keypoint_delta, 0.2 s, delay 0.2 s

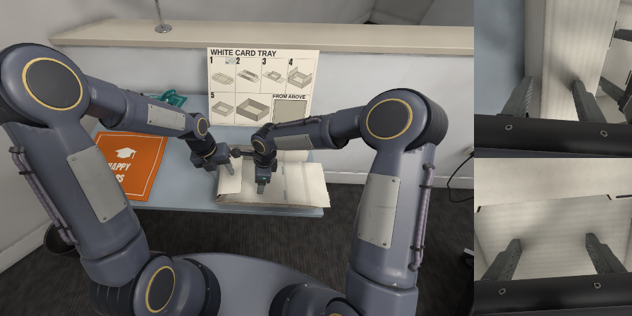R 81 680 398, 0 100 0, 5 0 100, 80. L -47 616 389, 32 95 -1, 95 -32 -5, 50. Base. Camera 695, 0 81 59, 100 0 0

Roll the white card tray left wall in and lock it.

R501505499501500504501500495 L510515499464519500475499499 B500500500
